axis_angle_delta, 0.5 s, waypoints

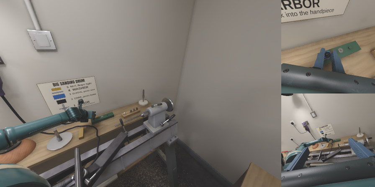R 312 -166 543, 38 90 -20, 89 -41 -18, 110. L 530 537 69, 72 26 -64, 33 -94 -1, 19. Base. Head 18 26. Camera 117 29 512, 86 28 -43, 31 -95 0

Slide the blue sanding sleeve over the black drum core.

right position: 0.0 0.0 0.0
left position: 0.1 0.3 -0.4; rotation: 0.20 0.80 0.56 0.2; gripper: 0.0
base: 0.0 0.0 0.0
